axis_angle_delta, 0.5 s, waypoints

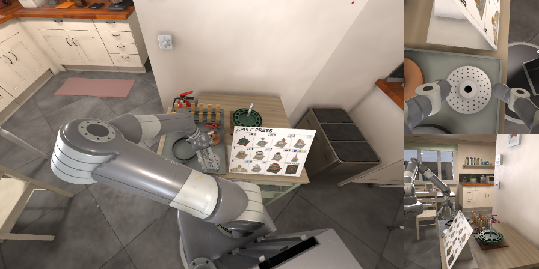R 394 -64 157, -18 -47 -87, -94 34 1, 55, tips 0 -40 176, 30 122 160, 0 38 178, -30 124 157. Base. Camera 8 133 907, 55 -20 -81, -34 -94 0

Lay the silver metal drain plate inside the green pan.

position: -0.3 0.7 -9.3; rotation: 0.01 0.04 -1.00 3.4; thumb: 0.0 0.0 0.0; index: 0.0 0.4 -0.4; middle: 0.0 0.0 0.0
base: 0.0 0.0 0.0
